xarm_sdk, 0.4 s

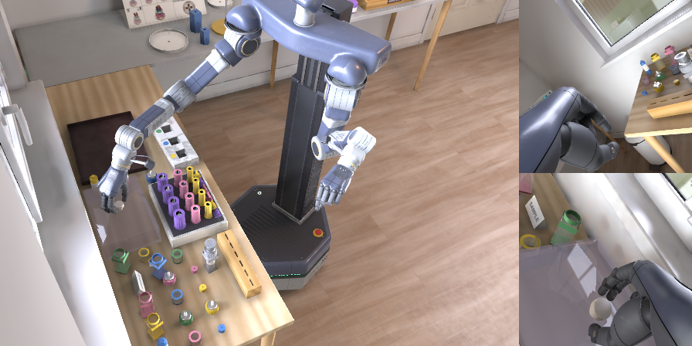R 701 -201 104, -1 1 -100, 99 15 0, 40, tips 15 19 124, 24 74 126, 7 74 125, -10 40 66, -22 39 60. L 346 348 237, 43 5 -90, -90 -9 -43, 7, tips 15 -31 125, 15 -63 126, 6 -43 74, -10 -40 66, -21 -39 60. Base. Camera 1263 762 1442, -55 -39 -74, -64 77 7
right.set_servo_cartesian([701.5, -200.6, 104.1, -179.8, -0.3, 98.7])
right.set_gripper_position(354)
right.move_thumb(15.2, 19.2, 124.2)
right.move_index(24.0, 74.0, 125.5)
right.move_middle(6.7, 74.4, 125.2)
right.move_ring(-9.9, 40.3, 65.9)
right.move_little(-21.6, 39.0, 59.9)
left.set_servo_cartesian([345.6, 348.0, 237.3, -154.3, 0.2, -84.4])
left.set_gripper_position(60)
left.move_thumb(14.6, -31.2, 124.8)
left.move_index(15.4, -62.8, 125.8)
left.move_middle(6.4, -43.0, 74.0)
left.move_ring(-10.2, -40.5, 66.2)
left.move_little(-21.3, -39.4, 59.7)
base.move(0.0, 0.0, 0.0)

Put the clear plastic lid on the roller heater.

right.set_servo_cartesian([701.1, -200.1, 96.7, -179.9, -0.3, 98.7])
right.set_gripper_position(339)
right.move_thumb(15.2, 21.3, 124.2)
right.move_index(24.0, 71.4, 125.5)
right.move_middle(6.7, 72.3, 125.2)
right.move_ring(-9.9, 40.3, 66.1)
right.move_little(-21.3, 39.0, 59.9)
left.set_servo_cartesian([345.5, 348.0, 237.5, -154.2, 0.2, -84.4])
left.set_gripper_position(59)
left.move_thumb(14.8, -31.2, 124.8)
left.move_index(15.2, -62.2, 125.3)
left.move_middle(6.3, -43.1, 73.9)
left.move_ring(-10.3, -40.2, 65.4)
left.move_little(-20.8, -39.1, 59.3)
